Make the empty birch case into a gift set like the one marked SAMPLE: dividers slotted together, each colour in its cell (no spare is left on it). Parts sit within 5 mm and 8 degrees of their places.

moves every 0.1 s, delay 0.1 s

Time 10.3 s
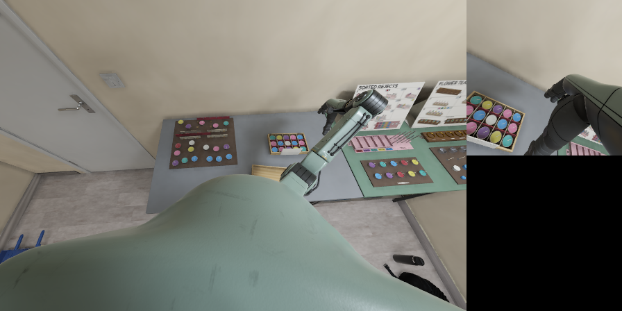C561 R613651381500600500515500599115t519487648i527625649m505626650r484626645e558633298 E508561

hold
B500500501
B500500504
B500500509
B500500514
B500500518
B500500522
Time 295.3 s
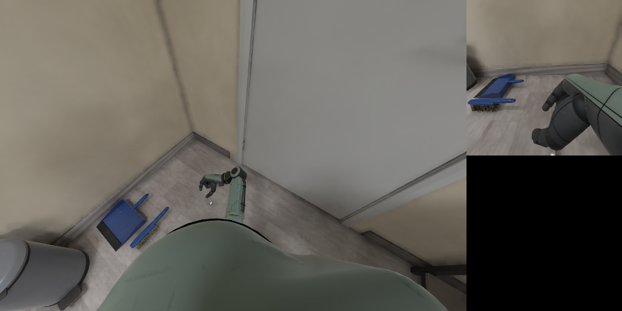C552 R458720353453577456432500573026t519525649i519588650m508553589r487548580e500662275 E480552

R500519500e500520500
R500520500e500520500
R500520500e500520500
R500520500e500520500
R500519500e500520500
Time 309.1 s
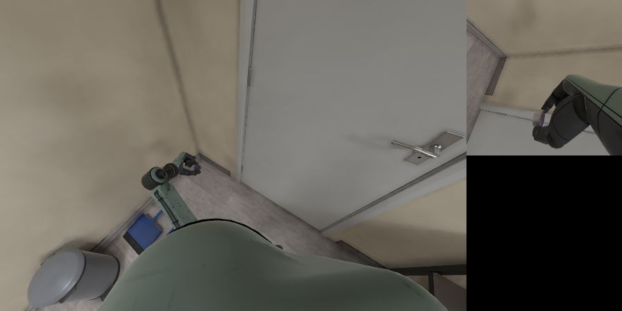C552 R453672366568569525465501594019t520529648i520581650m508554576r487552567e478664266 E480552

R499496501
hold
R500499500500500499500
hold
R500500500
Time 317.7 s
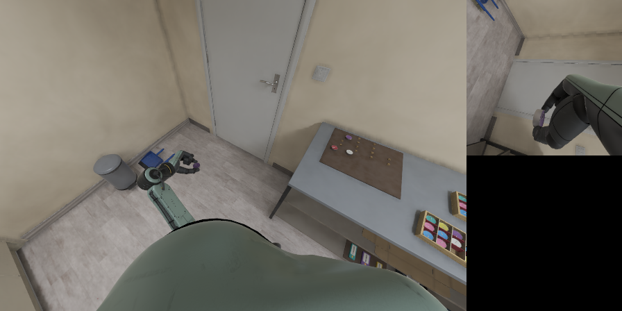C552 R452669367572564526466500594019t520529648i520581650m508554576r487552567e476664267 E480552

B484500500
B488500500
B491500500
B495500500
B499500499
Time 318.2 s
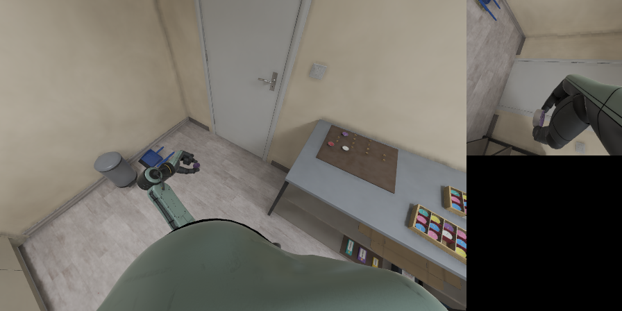C552 R452669367572564526466500594019t520529648i520581650m508554576r487552567e476664267 E480552

B500500496
B500500491
B500500485
B500500480
R501500500 B500500475
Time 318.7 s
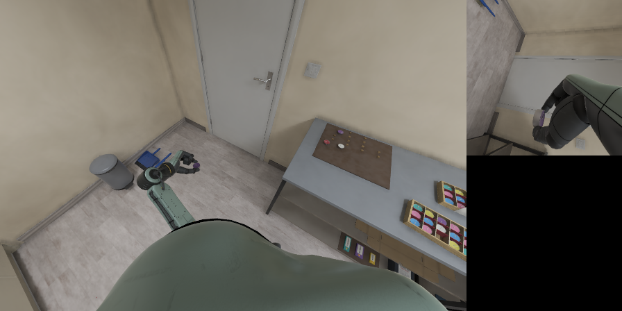C552 R452669367572564526466500594019t520529648i520581650m508554576r487552567e476664266 E480552

B500500470
B500500465
R501500500 B500500461
B500500458
B500500454
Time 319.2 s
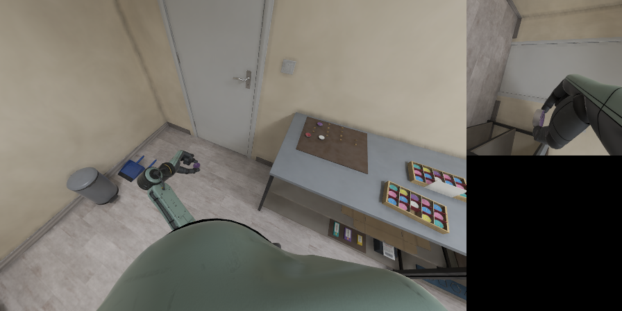C552 R452669367572564526466500594019t520529648i520581650m508554576r487552567e476664266 E480552

B500500449
B500500446
B500500443
B500500440
R501499500t501506500i501492498 B500500438
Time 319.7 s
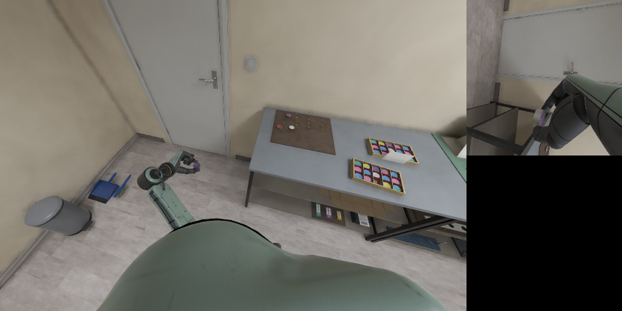C552 R452669367572564526466500594019t520529648i520581650m508554576r487552567e477664266 E480552

B500500436
B500500434
R500500500 B500500432
B500500431
B500500431
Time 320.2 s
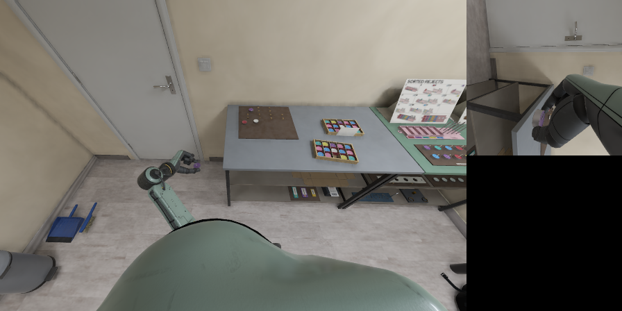C552 R452669367572564526466500594020t520528649i520581650m508554576r487552567e476664266 E480552

B500500431
R500500500 B500500431
Rt500508498 B500500432
B500500432
B500500433
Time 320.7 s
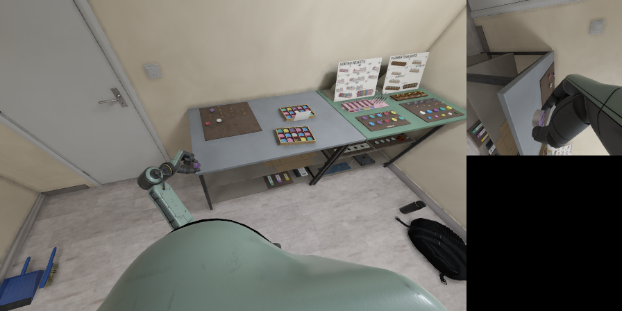C552 R452669367572564526466500594019t520529649i520581650m508554576r487552567e476664266 E480552

B500500435
B500500438
B500500440
B500500443
B500500446
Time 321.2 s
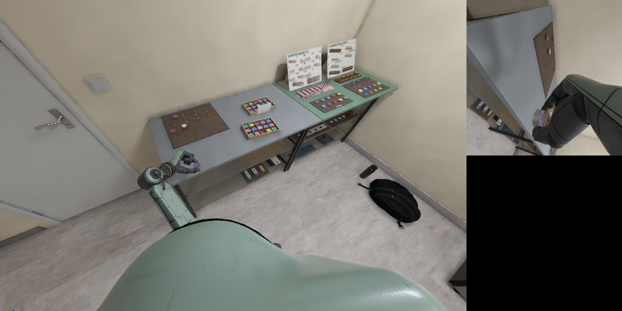C552 R452669367572564526466500594019t520529649i520581650m508554576r487552567e476664266 E480552

B500500450
B500500453
B500500457
B500500461
R499500499 B500500466
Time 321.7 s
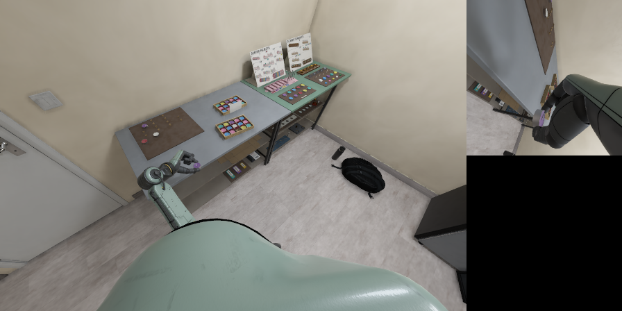C552 R452669367572564526466500594019t520529649i520581650m508554576r487552567e477664266 E480552

B500500470
B500500475
B500500480
B500500485
R499500500 B500500490
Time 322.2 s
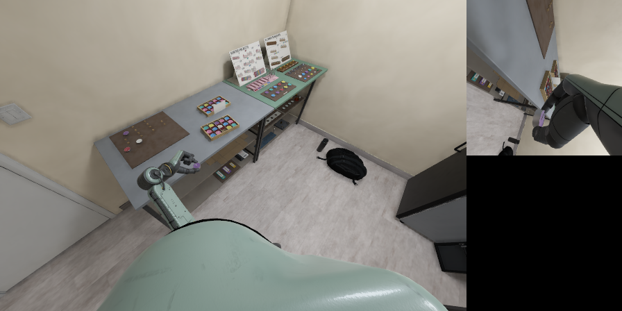C552 R452669367572564526466500594019t520529649i520581650m508554576r487552567e476664266 E480552

hold
B503500499
B510500500
B520500501
B529500501
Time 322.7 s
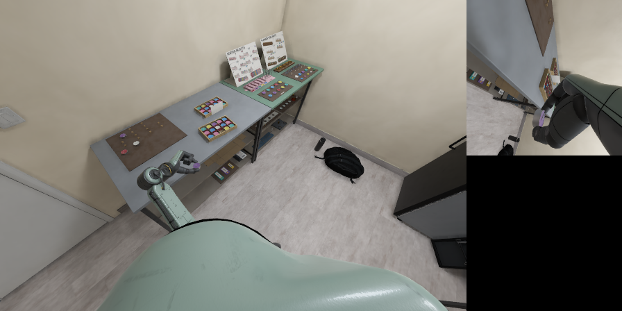C552 R452669367572564526466500594019t520529649i520581650m508554576r487552567e477664266 E480552

B537500500
B544500500
B549500500
B554500500
B558500501
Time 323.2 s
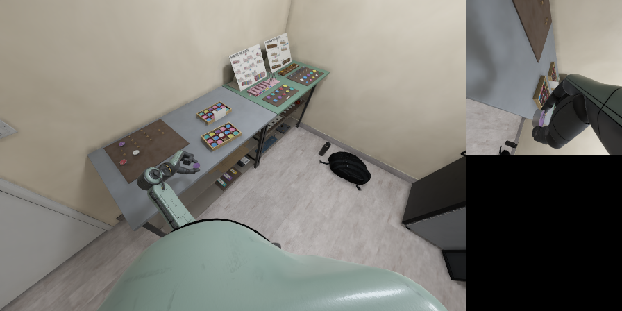C552 R452669367572564526466500594019t520529649i520581650m508554576r487552567e477664264 E480552

B559500501
B559500500
B559500500
B556500500
B552500500
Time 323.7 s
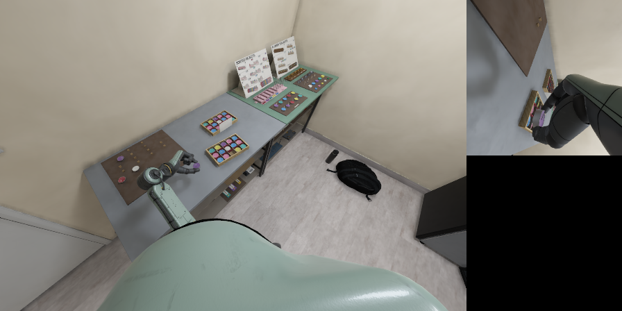C552 R452669367572564526466500594019t520529649i520581650m508554576r487552567e478664263 E480552

B547500500
B540500500
B532500500
B524500500
B515500500
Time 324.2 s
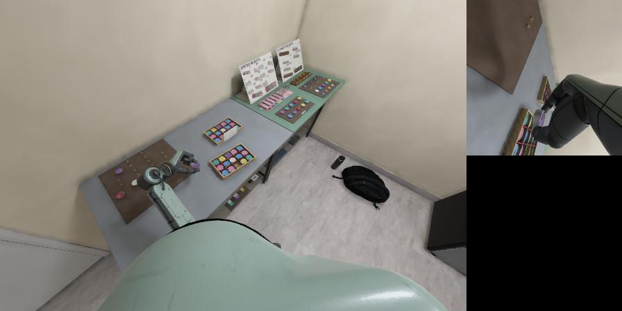C552 R452669366572564526466500594019t520529649i520581650m508554576r487552567e477664265 E480552

hold
hold
hold
hold
hold
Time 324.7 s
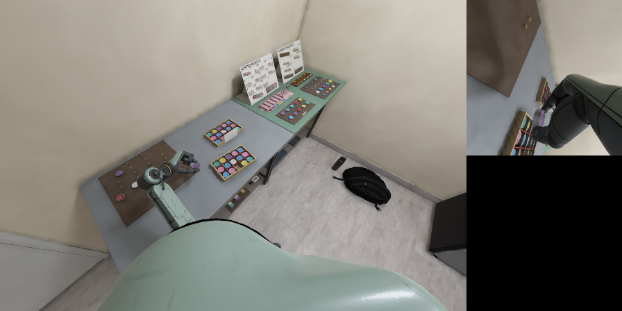C552 R452669367572564526466500594019t520529649i520581650m508554576r487552567e476664267 E480552

R502506501
R505512499500501500500
R509521498500502500500
R512530498500503500500
R514536499500503500500
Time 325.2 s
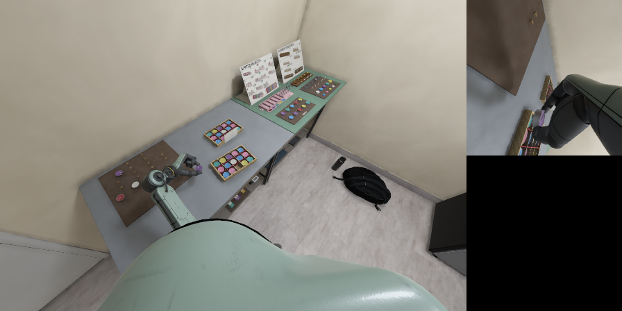C552 R455676366573564524468500595019t520529649i520581650m508554576r487552567e478665265 E480552

R513537499500503500500
R507532498
R502524499
R500516500
R500509500t500506499i501495499
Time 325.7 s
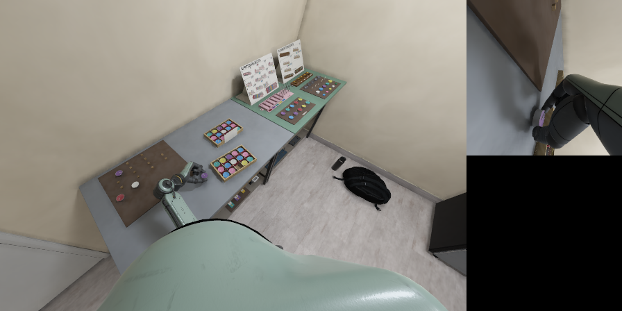C552 R459693366574564521472500596019t520529649i520581650m508554576r487552567e483666261 E480552

R500505500t500502500i500498500
Rt501500500i500501500
Rt501499500
Rt501499500i500501500
Rt501499500i500502500
Rt502497500i500505500
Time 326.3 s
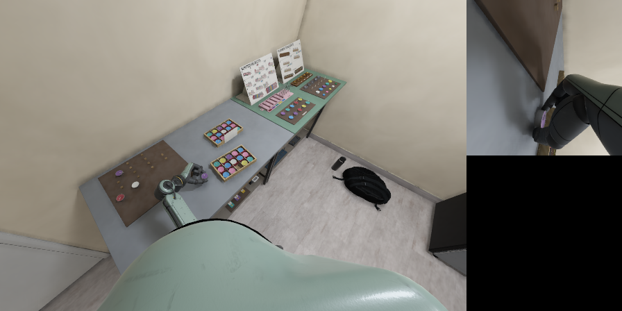C552 R459694366574564522472500596021t519527649i520581650m508554576r487552567e483666260 E480552

Rt502495500i500507500
Rt502495500i500507501
Ri500506501
Rt503497500i500505501
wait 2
Rt504498500
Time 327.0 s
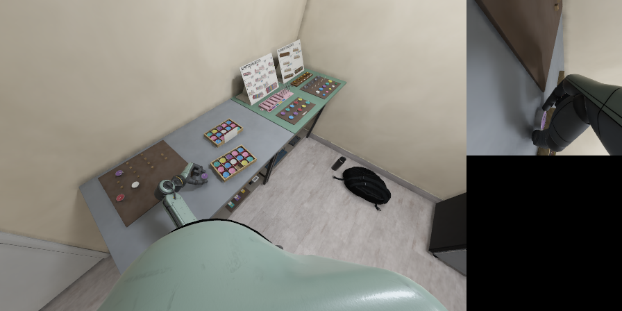C552 R459694366574564522471500596030t519522648i519588650m508554576r487552567e483666260 E480552

hold
Rt504499501i501502500
Rt502500501m499499514r500496512
Rt501501501i500498500r500496513
Rt501505499i501494499m500499509r500498509
R501502500t501507499i501491499m500500497r500501498
R501499500m500500496r500500496
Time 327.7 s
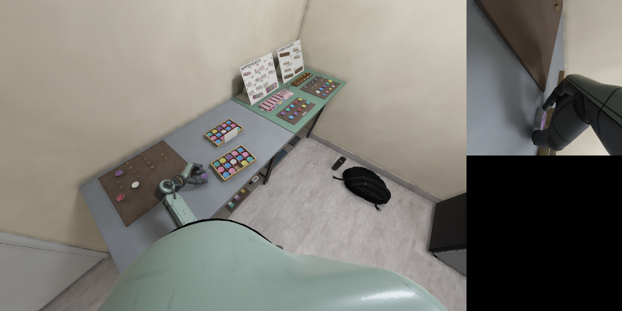C552 R459694366574564522472500596025t519525648i519586649m508552587r487549577e483666260 E480552

R501495499t501505500m500500496r500500497
R500488500500500501500m500500496r500500497
R500484500500500502500t500497501i499502501
R501488500498500506500m500500501r500501500
R502493501497500510500t500499500i500500501m500500504r500500503
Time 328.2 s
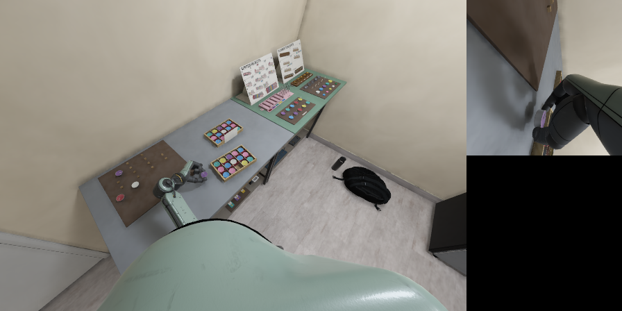C552 R459689365572566522471500596022t519527649i520583650m508552581r487549573e483666260 E480552

R502495501496500514500t501504499i501495499m500500503r500500502
R502495501495500516500t501506499i501493499m500501500r500500499
R503495501495500516500t500503500i500497500m500501505r500499505
R502497500497500510500t500502501i500498501m500500506
Rt500502501
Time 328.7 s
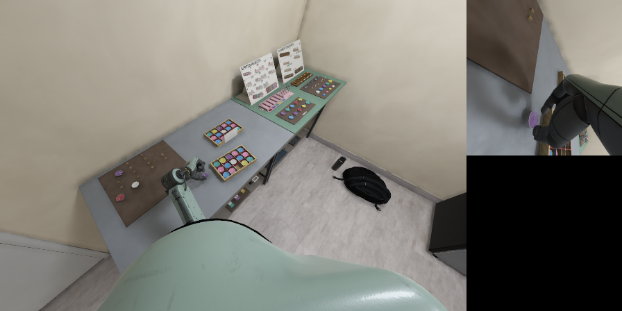C552 R459687366551584516471500596016t520530648i520579650m508552586r487548577e486666261 E480552

Rt500503500i500498500
Ri500497499
R500498500t500502500i500500499
R500495500
R500493500500501502500i500501500
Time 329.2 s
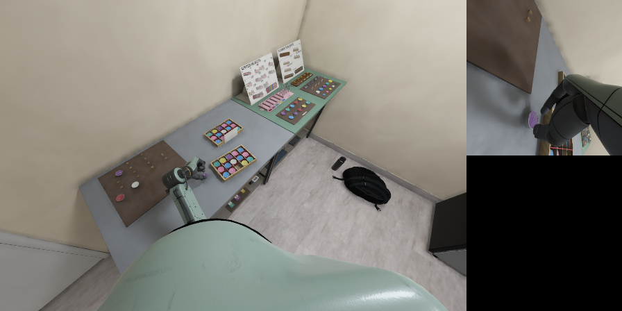C552 R459687366551585515471500596012t520533649i521577650m508552590r487548580e486666261 E480552

R501492500500502503500
R502494501499503506500
R502497501498505510500
R503499501498507513500
R503499501499508514500
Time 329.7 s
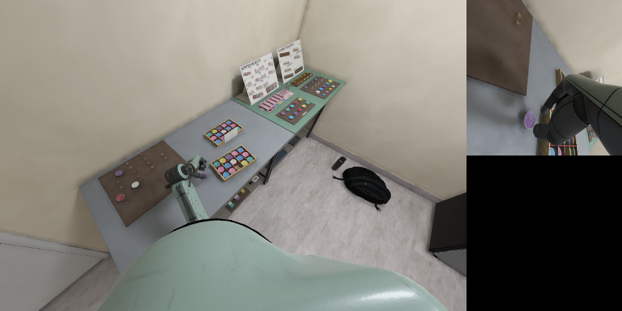C552 R460684366541591511478498597012t520534649i521578650m508552590r487548580e486666263 E480552

R503499500499508515500
R503499500498508515500
R503500500498508514500
R503500501499508514500
R503500500499507512500
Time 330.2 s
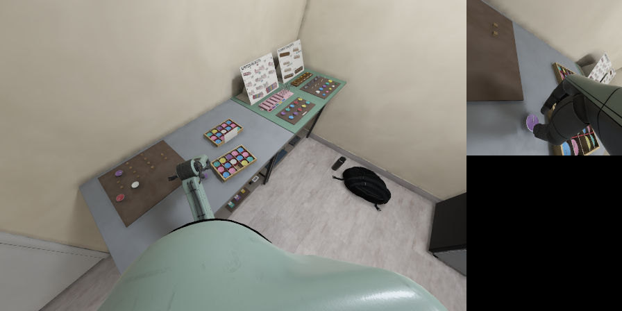C552 R460684365515599504494497600012t520534649i521578650m508552590r487548580e488666263 E480552

R502500500499505510500
R501500500499504507500
R501500500499502504500
R501500500500501502500
hold
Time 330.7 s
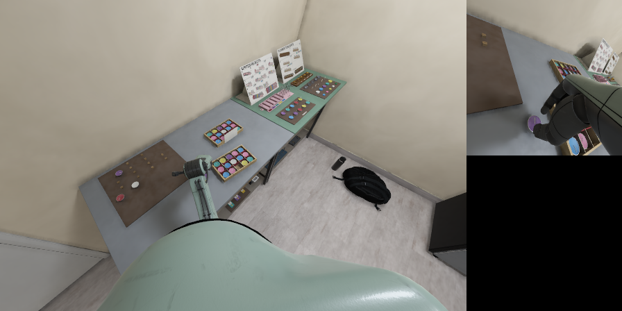C552 R460684365500600502502498600012t520534649i521578650m508552590r487548580e490666262 E480552

hold
R500507499
R500513499
R500513500
R500509500
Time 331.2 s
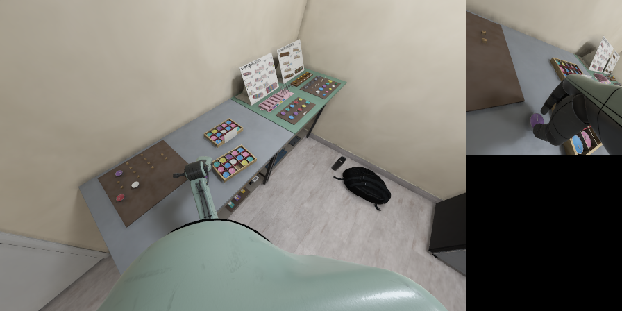C552 R460689365500600502502498600012t520534649i521578650m508552590r487548580e491667260 E480552

R500505500
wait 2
Rt500502500
Rt499505500i500497501
Rt499505500
Rt499505500i500496500
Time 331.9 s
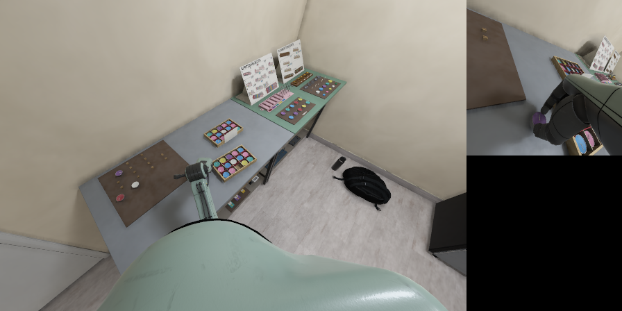C552 R460690365500600502502498600010t520535649i521578650m508552590r487548580e491667259 E480552

Rt500505500i501494500
Rt500505500i501493500
Rt500505500i500499500
Rt500503499i500496498
Rt501506498i501492497m500500498r500500498
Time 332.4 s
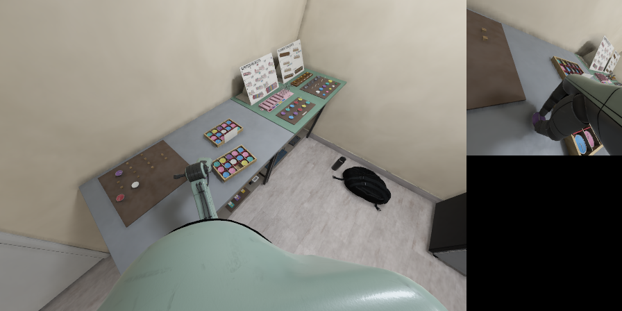C552 R460690365500600502502498600003t519541649i521573651m508552590r487548580e491667260 E480552

Rt501510496i502487496m500499496r500500496
hold
Rm500500496r500500496
Rt501510497i502489497m500500496r500500497
Rt500507498i501492498m500500496r500500497
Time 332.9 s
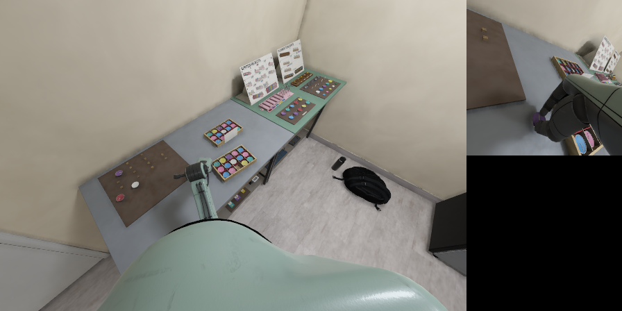C552 R460690365500600502502498600003t519540649i521573651m508552586r487548576e491667260 E480552

Rt500506498i501493498m500500496r500500497
Rr500501498
Rm500501498
R500500500r500502499
R500496500
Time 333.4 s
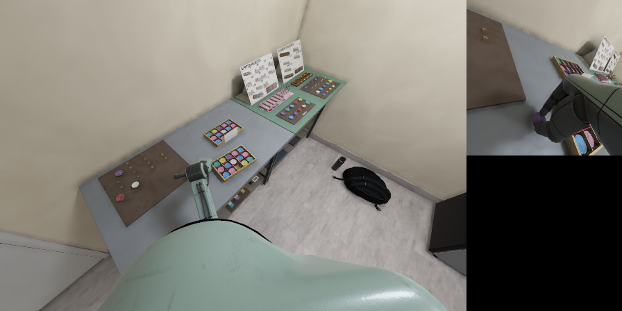C552 R460690365500600502502498600004t519539649i521573651m508553580r487549572e491667259 E480552

R501490500
R503483501
R507478503
R518481507
R531486510
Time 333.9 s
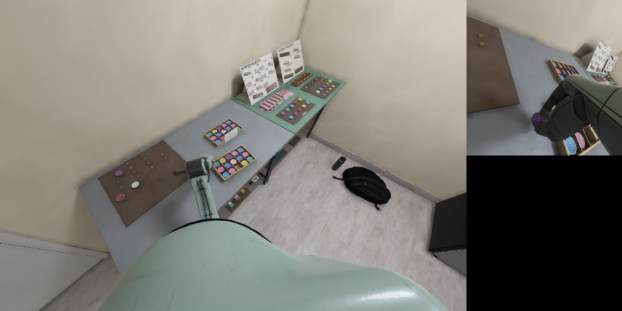C552 R463682366500600502502498600004t519539649i521572650m508553580r487550571e491666262 E480552

R540491513499500500500r500500501
R546494515t500508498i501492498r499500500
R548497516500500500500t501509498m500500499r500500499
R547500515t501510497i502490497m500501497r500501497
R546500515t501511497i502489497
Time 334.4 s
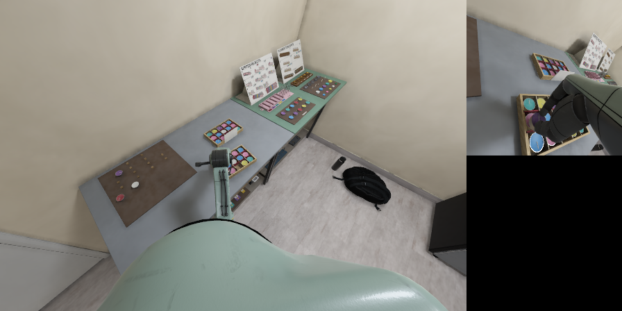C552 R489678374499600501502499600004t520540649i521573651m508553579r487551570e496665269 E480552

R544501514t501512497i502488496m500501497r500501498
R537502512
R529502510500499500500r500500499
R519502506
R512503503
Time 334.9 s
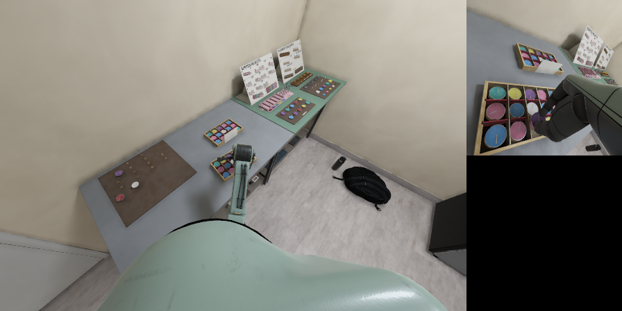C552 R507679380499600501501499600005t520539649i521572650m508554576r487551568e501664274 E480552

R505502501t500511497i501490497
Rt500507498i501493498
R500500500t500506498i501494498m500499502r500500502
Rm500499503r500499503
Rm500499503
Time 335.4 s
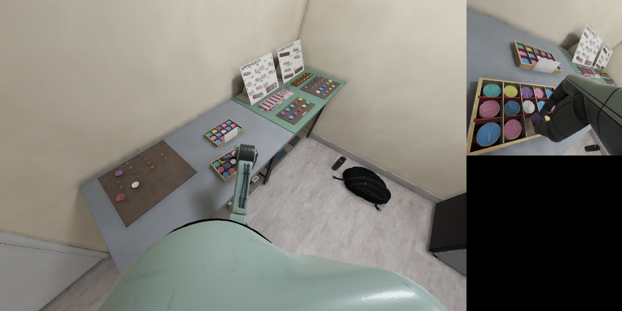C552 R509680381499600501501499600004t520539649i521572650m508554577r487551569e502663275 E480552

R500504500501501499500m500500502r500499502
R500508500
R499511500
R499513501
R500513501
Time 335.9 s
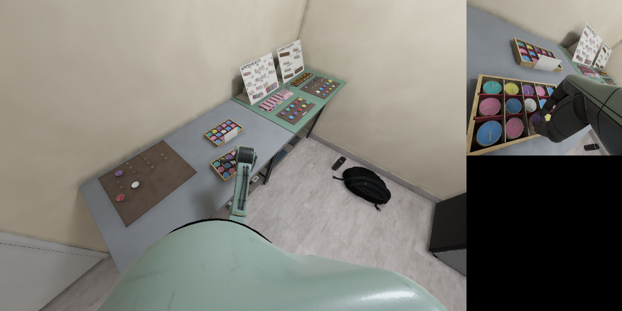C552 R509684381500600502502498600004t520539649i521572650m508553580r487550571e501664273 E480552

R500511499i501494499m500500501r500500501
R500506499t500504499i500496499m500500502r500499502
R500502500t500501500i500500499m500500502r500499506
Rt500498500i500503500m500497506r500499507
Ri500503500m500498506r500499506
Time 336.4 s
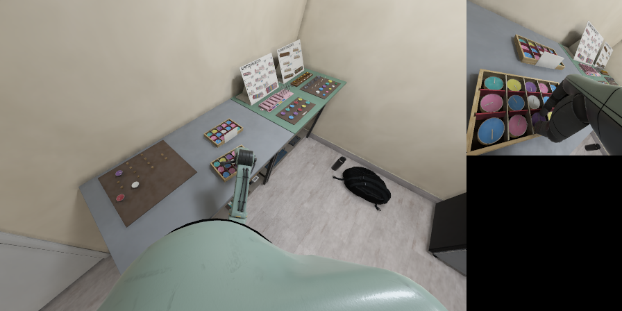C552 R509688381500600502502498600005t520539649i521572650m508553582r487549575e501665272 E480552

R500501500t499497500
Ri499504500m499500503
Rt499497500m499501502
Ri499505501
Rt499496500m500501501
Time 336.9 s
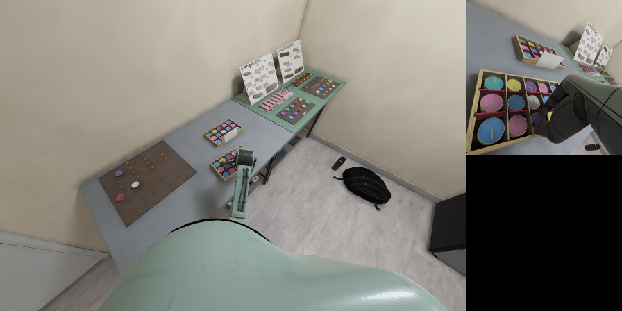C552 R509688381500600502502498600004t520539648i521573649m508551588r487548580e501665271 E480552

Ri499505501m500501501
Ri499506501
Rt498495501
hold
Ri499506502
R500498501t498495502i499507502
R500494501t498494502
R499487500500498500500
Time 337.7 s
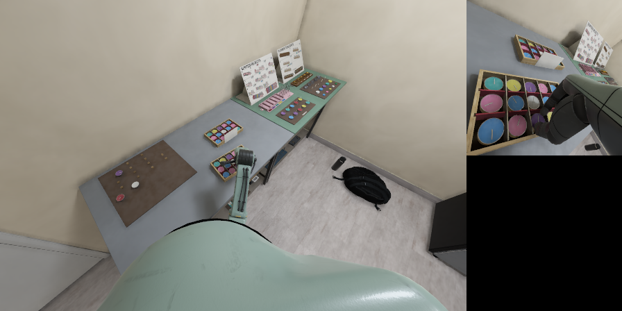C552 R509687381500600502502498600008t520537649i521576650m508552590r487548580e501664272 E480552

R497478500500497500500i499505501
R489470498500496500500t500498499i499502499
R478465496499494500500t501496499i500503499
R465469495499492500500t501493499i499506499
R455477494499491500500t501491500i499509500
